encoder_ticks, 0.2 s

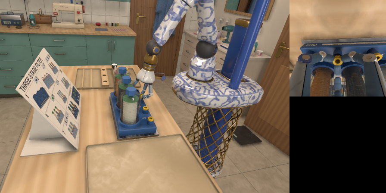R joints -33 25 -19 129 16 20 -56, 439 96 70, 16 0 -99, 54 84 9, 20, tips 0 -19 132, 16 9 132, -15 8 131. Torso joints 592. Base. Camera 694 920 552, -28 -83 -49, -96 27 9
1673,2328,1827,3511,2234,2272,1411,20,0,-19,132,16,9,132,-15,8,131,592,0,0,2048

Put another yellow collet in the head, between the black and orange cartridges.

1697,2350,1839,3472,2238,2333,1399,5,0,-16,130,13,6,130,-12,7,130,592,0,0,2048
